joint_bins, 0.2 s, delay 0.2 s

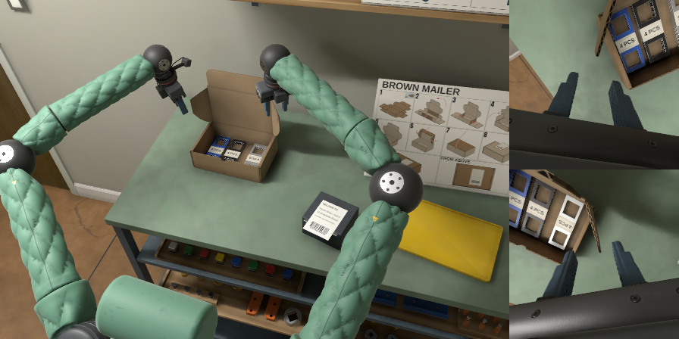R joints 123 19 -103 74 115 -87 16, 887 9 1167, 16 8 -98, 60 -80 3, 46. L joints 127 46 -113 84 114 -87 -7, 871 340 1129, 16 -11 -98, -66 -75 -3, 41. Torso joints 477. Base. Camera -196 -347 2100, 64 26 -73, 31 -95 -7

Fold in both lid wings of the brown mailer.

125 128 125 128 129 132 126 95 124 120 128 119 129 127 122 95 129 128 128 128
